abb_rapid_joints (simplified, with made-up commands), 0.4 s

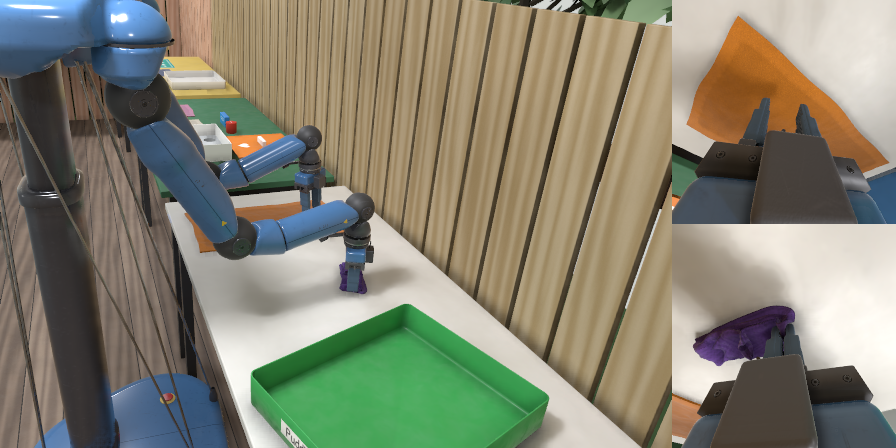R joints -10 23 78 0 -101 30, 568 -131 799, 1 0 -100, -35 -94 -1, 7. L joints 0 19 97 0 -112 -56, 553 217 871, 8 0 -100, -82 -56 -6, 40. Torso joints 652. Base. Camera 86 -1263 1557, 32 85 -43, 95 -32 7
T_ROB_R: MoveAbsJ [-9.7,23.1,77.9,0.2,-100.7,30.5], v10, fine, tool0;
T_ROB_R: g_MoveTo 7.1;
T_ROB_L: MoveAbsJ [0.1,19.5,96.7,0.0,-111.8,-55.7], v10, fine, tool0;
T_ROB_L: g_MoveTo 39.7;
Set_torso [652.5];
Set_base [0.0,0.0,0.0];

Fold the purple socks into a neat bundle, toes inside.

T_ROB_R: MoveAbsJ [-11.6,24.6,80.9,-0.2,-105.7,29.3], v80, fine, tool0;
T_ROB_R: g_MoveTo 5.0;
T_ROB_L: MoveAbsJ [0.1,19.5,96.8,0.1,-111.9,-55.8], v10, fine, tool0;
